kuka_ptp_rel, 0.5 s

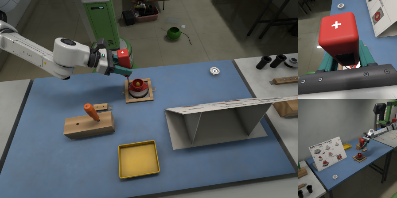R joints 60 70 -118 111 -62 35 -73, 673 193 182, -8 85 -52, 100 9 0, 46. Torso joints 503. Base. Camera 1116 232 638, -52 6 -85, 12 99 -1

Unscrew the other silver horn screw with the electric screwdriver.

PTP_REL {A1 0.09, A2 -0.34, A3 -0.27, A4 -0.25, A5 -0.12, A6 0.00, A7 -0.34}
GRIP(36.5)
